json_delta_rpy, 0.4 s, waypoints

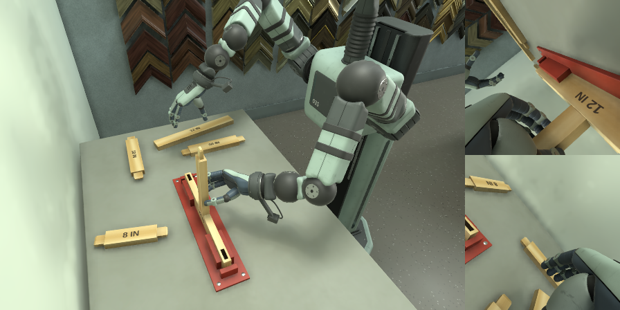R 560 -76 136, 0 3 -100, 100 -1 0, 81, tips 13 -8 104, 18 86 105, 3 87 105, -10 87 102. L 607 198 93, 96 -1 -27, 2 100 4, 24, tips 12 -20 104, 17 -56 105, 4 -56 105, -11 -56 102. Base. Camera 754 688 637, -31 -71 -63, -92 39 1

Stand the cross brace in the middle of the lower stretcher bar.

{"right": {"position": {"x": 84.0, "y": -12.5, "z": 5.2}, "rotation": {"roll": 4.4, "pitch": -0.1, "yaw": -0.9}, "grip": 0.75, "thumb": {"thumb_x": 0.1, "thumb_y": 18.2, "thumb_z": 1.2}, "index": {"index_x": 0.0, "index_y": -12.6, "index_z": 0.7}, "middle": {"middle_x": 0.0, "middle_y": -9.1, "middle_z": 0.0}, "ring": {"ring_x": 0.0, "ring_y": -10.5, "ring_z": 0.0}}, "left": {"position": {"x": -21.7, "y": 0.7, "z": 3.5}, "rotation": {"roll": 0.2, "pitch": 0.3, "yaw": 0.0}, "grip": 0.34, "thumb": {"thumb_x": -0.2, "thumb_y": 2.6, "thumb_z": 0.1}, "index": {"index_x": 0.0, "index_y": -2.7, "index_z": 0.1}, "middle": {"middle_x": 0.0, "middle_y": -2.9, "middle_z": 0.1}, "ring": {"ring_x": -0.1, "ring_y": -2.8, "ring_z": 0.0}}}
